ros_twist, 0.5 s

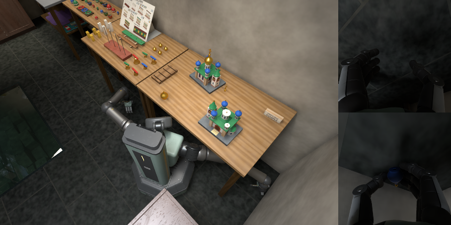R 173 -875 25, 14 -20 -97, 95 32 7, 33, tips 0 -25 144, 23 20 146, 0 26 147, -23 20 146. L 451 588 183, 0 0 -100, 90 43 0, 69, tips 0 44 145, 23 -43 146, 0 -42 147, -23 -43 147. Base. Camera -476 -352 1865, 50 26 -82, 38 -92 -5

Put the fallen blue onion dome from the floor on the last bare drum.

right_twist: {linear: {x: 0.001, y: 0.003, z: 0.025}, angular: {x: 0.00, y: 0.00, z: 0.00}}
right_gripper: {position: 0.018}
right_thumb: {thumb_x: 0.000, thumb_y: 0.000, thumb_z: 0.000}
right_index: {index_x: 0.000, index_y: 0.000, index_z: 0.000}
right_middle: {middle_x: 0.000, middle_y: 0.000, middle_z: 0.000}
right_ring: {ring_x: 0.000, ring_y: 0.000, ring_z: 0.000}
left_twist: {linear: {x: 0.000, y: 0.000, z: 0.000}, angular: {x: 0.00, y: 0.00, z: 0.00}}
left_gripper: {position: 0.069}
left_thumb: {thumb_x: 0.000, thumb_y: 0.000, thumb_z: 0.000}
left_index: {index_x: 0.000, index_y: 0.000, index_z: 0.000}
left_middle: {middle_x: 0.000, middle_y: 0.000, middle_z: 0.000}
left_ring: {ring_x: 0.000, ring_y: 0.000, ring_z: 0.000}
cmd_vel: {linear: {x: 0.000, y: 0.000}, angular: {z: 0.000}}
